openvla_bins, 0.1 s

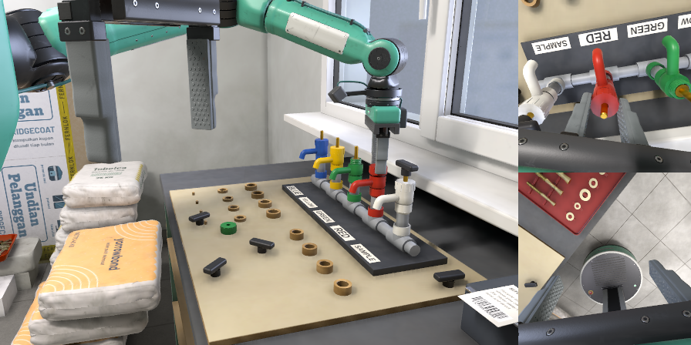R -73 -34 330, 1 96 28, -41 26 -87, 110. L 239 -15 886, 2 96 28, 8 -28 96, 33. Base. Camera 403, -2 -96 -28

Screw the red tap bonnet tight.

128 128 128 128 128 128 255 128 128 128 128 128 128 112 128 128 128
